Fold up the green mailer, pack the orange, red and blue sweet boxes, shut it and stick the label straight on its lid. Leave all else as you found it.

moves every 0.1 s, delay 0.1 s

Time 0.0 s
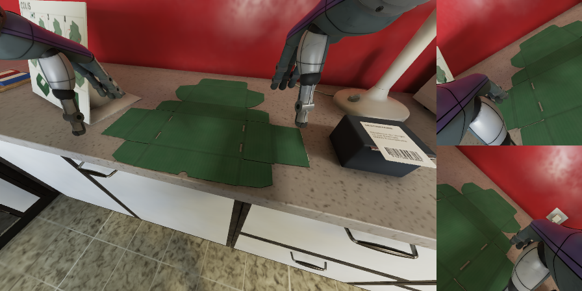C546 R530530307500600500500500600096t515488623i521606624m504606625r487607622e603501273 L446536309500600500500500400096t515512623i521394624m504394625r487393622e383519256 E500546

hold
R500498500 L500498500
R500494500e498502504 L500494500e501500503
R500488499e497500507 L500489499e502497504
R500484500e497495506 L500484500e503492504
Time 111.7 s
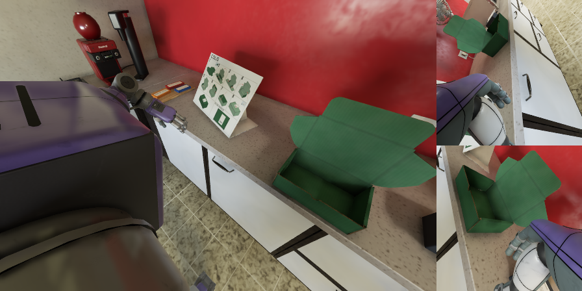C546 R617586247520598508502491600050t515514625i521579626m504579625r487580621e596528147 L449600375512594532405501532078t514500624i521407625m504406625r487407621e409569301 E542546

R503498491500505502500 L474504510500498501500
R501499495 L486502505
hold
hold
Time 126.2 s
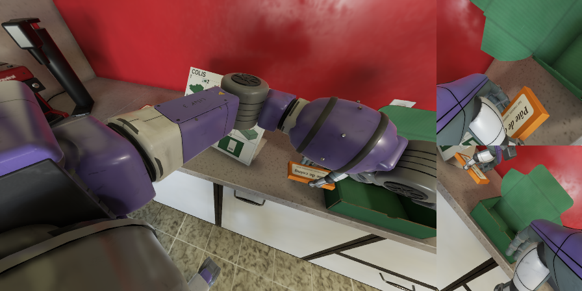C546 R618585243518598507510491599050t515514625i521579626m504579625r487580621e594524144 L570591310468594512465500406053t515487624i520419625m504419625r488424622e513539320 E542546

B515463500
B514465500
B513466500
B512468499
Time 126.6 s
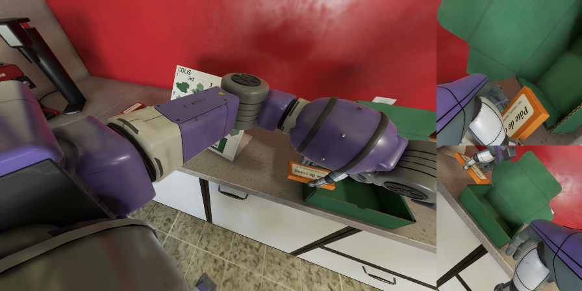C546 R618585243518598507510491599050t515514625i521579626m504579625r487580621e592524145 L570591310468594512466500406053t515487624i520419625m504419625r488424622e511539321 E542546

B512470499
B511472500
B510476500
B508479500
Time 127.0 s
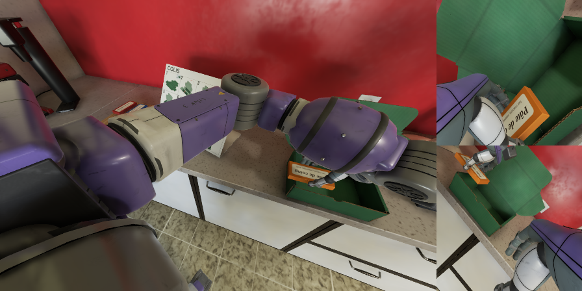C546 R618585243518598507510491599050t515514625i521579626m504579625r487580621e592524145 L570591310468594512466500406053t515487624i520419625m504419625r488424622e511539321 E542546

L498499500 B507482500
B506485500
B505488500
B503492500
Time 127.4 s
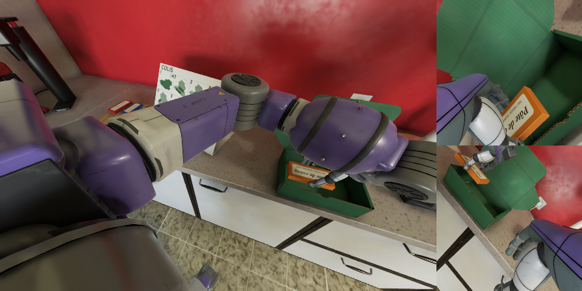C546 R618585243518598507510491599050t515514625i521579626m504579625r487580621e594524144 L570591310468594512466500406053t515487624i520419625m504419625r488424622e513539320 E542546

B502496500
hold
hold
hold
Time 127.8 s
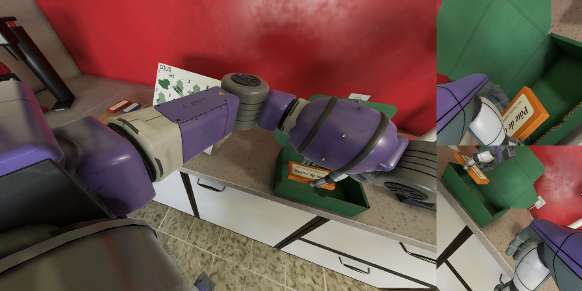C546 R618585243518598507510491599050t515514625i521579626m504579625r487580621e594524144 L570591310468594512466500406053t515487624i520419625m504419625r488424622e513539320 E542546

hold
L508501503e505494497
L517504507e510488493
L526506511e515488487
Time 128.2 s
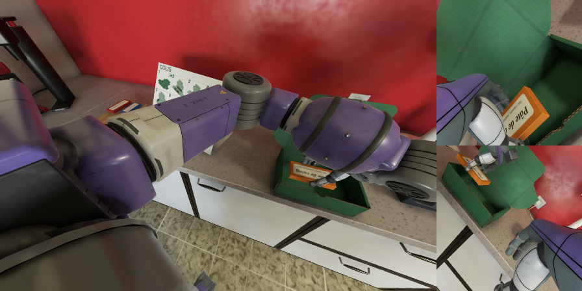C546 R618585243518598507510491599050t515514625i521579626m504579625r487580621e594523144 L574592312468594512465500406053t515487624i520419625m504419625r488424622e515536319 E542546

L531508514500499500500e518496483
L531516514
L524524510
L514530506e506528487
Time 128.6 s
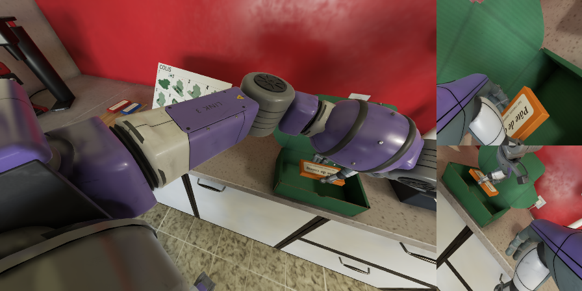C546 R618585243518598507510491599050t515514625i521579626m504579625r487580621e594523144 L586599317467594511467499406053t515487624i520419625m504419625r488424622e522538311 E542546

L505535502e500537491
L499535500e497534493
L499531499
L500524500m501508498r499502499
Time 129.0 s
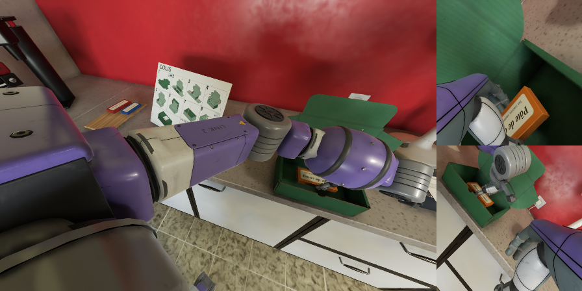C546 R618585243518598507510491599050t515514625i521579626m504579625r487580621e594523144 L587613318467594511466500406053t515487624i520419625m504419625r488424622e523551307 E542546

L500517500
L500509500
hold
hold
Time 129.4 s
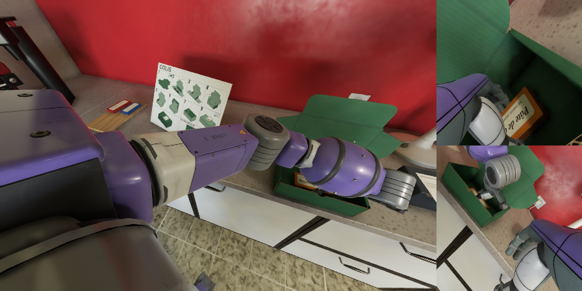C546 R618585243518598507510491599050t515514625i521579626m504579625r487580621e594523144 L587618318468594512466500406053t515487624i520419625m505419625r487424621e523554306 E542546

hold
hold
hold
L499500500
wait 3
L500499500t500491500i500504500m500504500r500501500
L500497500t501500500i500501500m500501500r501500500
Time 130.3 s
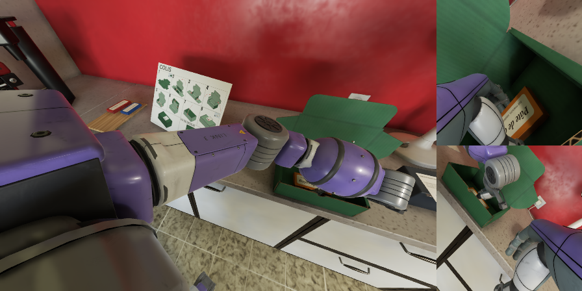C546 R618585243518598507510491599050t515514625i521579626m504579625r487580621e594523144 L587618318468594512466500406053t515487624i520419625m505419625r487424621e522554306 E542546

L500488500t500501500i500499500m500499500r500499500
L500478500t500501500i500498500m500498500r500498500
L500466500t499501500i500497500m500498500r499497500
L498458500t499504500i500496500m500496500r500493500
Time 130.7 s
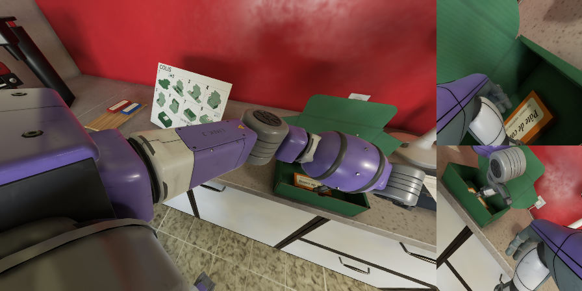C546 R618585243518598507510491599050t515514625i521579626m504579625r487580621e594523144 L587611318468594512466500406057t516489625i520417625m505417626r487422621e522552307 E542546

L491456502500501500500t500509500i500492500m500492500r500487500e492476517
L480461504500503500500t500507500i501494500e483477524
L465474506500506501500e471480533
L453489509500507501500e461482536
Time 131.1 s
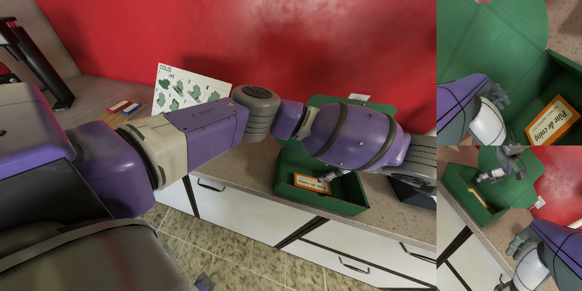C546 R618585243518598507510491599050t515514625i521579626m504579625r487580621e594524144 L578593319469594514461501408072t515497625i521409625m505409626r487409621e514540319 E542546

L447497510500507501500e456477535
L447497510499508501500r501499500e455470530
L446499509499508501500e451478526
L446498510499508501500e447488522
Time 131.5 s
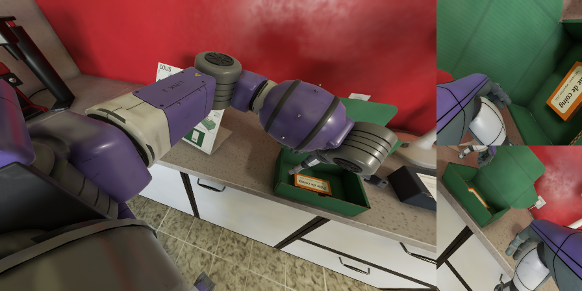C546 R618585243518598507510491599050t515514625i521579626m504579625r487580621e594523144 L556591323471594518451501413073t515497625i521409625m505409626r488409621e494530332 E542546

L446500511499511501500e442493518
L448501512499513501500e438495514
L452500512499515501500e434496508
L455502512500517501500
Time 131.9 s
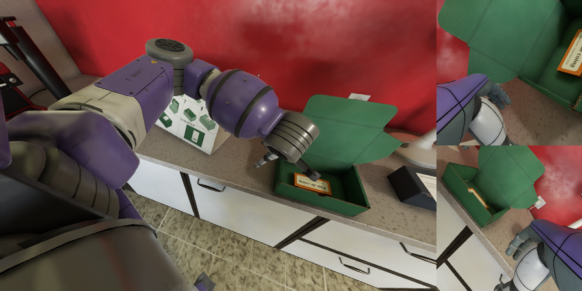C546 R618585243518598507510491599050t515514625i521579626m504579625r487580621e594523144 L536591328474594522437500422073t515497625i521409625m505409626r488408621e474528338 E542546

L460502512500518500500
L462504511499518501500
L464502511499518501500
L463502512500518500500
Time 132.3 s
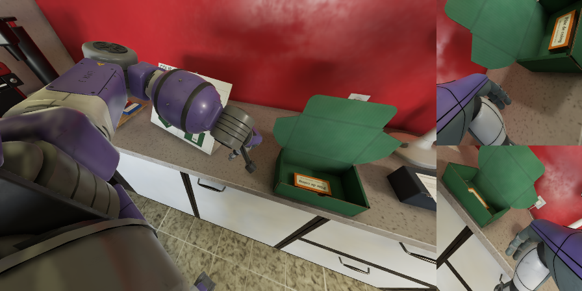C546 R618586243518598507510491599050t515514625i521579626m504579625r487580621e594524144 L517592334481594528416499445073t515497625i521409625m505409626r488408621e436529334 E542546

L462502512500519500500
L462503512500519500500
L464503512499518500500
L463503512499518500500
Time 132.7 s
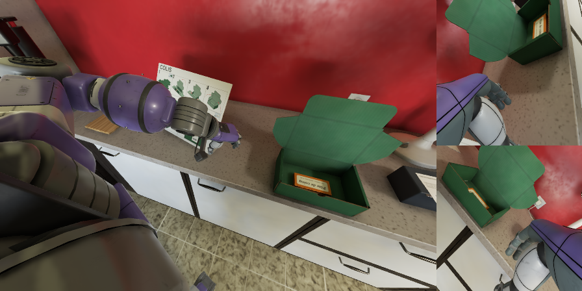C546 R618585243518598507510491599050t515514625i521579626m504579625r487580621e594524144 L503593338489594532405500468073t515497625i521409625m505409626r488408621e415532321 E542546

L463503512500518500500
L463503512500519500500e471503461
L463502513500519500500e478503466
L464502513500518500500
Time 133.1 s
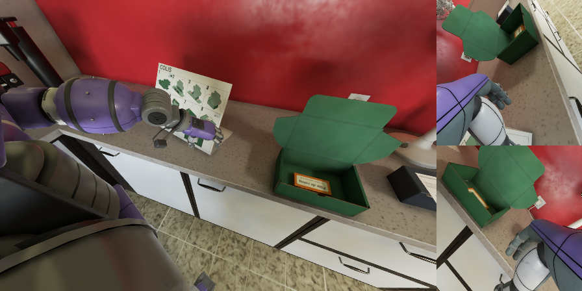C546 R618585243518598507510491599050t515514625i521579626m504579625r487580621e594524144 L485594344499594534400500499073t515497625i521409625m505409626r488408621e396534299 E542546

L463503513500518500500
L462503513500519500500
L465502512500519500500
L468502511500518500500
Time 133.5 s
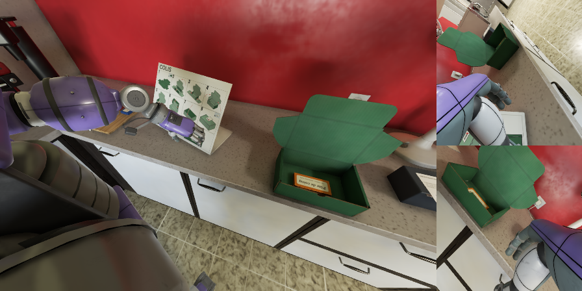C546 R618585243518598507510491599050t515514625i521579626m504579625r487580621e594523144 L471595349508594533403500522073t515497625i521409625m505409626r488408621e392534293 E542546

L474502509500514500500
L481501506500510501500
L491501503500505501500
Le500503500
